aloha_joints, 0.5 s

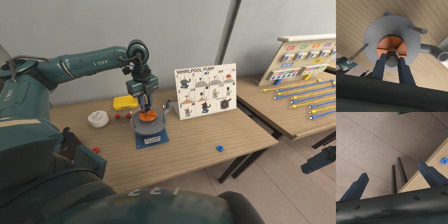R joints -27 133 25 119 -60 65 -138, 383 -279 205, 0 0 -100, 0 100 0, 110. L joints 101 68 -89 115 -82 98 117, 395 305 209, 0 0 -100, 93 -36 0, 27. Torso joints 331. Base. Head 29 41. Camera 104 41 507, 66 36 -66, 48 -88 0
[1.759, 1.195, -1.554, 2.014, -1.426, 1.715, 2.036, 0.24, -0.478, 2.315, 0.434, 2.081, -1.045, 1.139, -2.409, 1.00, 0.331, 0.000, 0.000, 0.000, 0.498, 0.720]

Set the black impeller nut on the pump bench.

[1.769, 1.193, -1.553, 2.012, -1.421, 1.721, 2.784, 0.13, -0.477, 2.315, 0.434, 2.081, -1.045, 1.139, -2.409, 1.00, 0.331, 0.000, 0.000, 0.000, 0.498, 0.720]
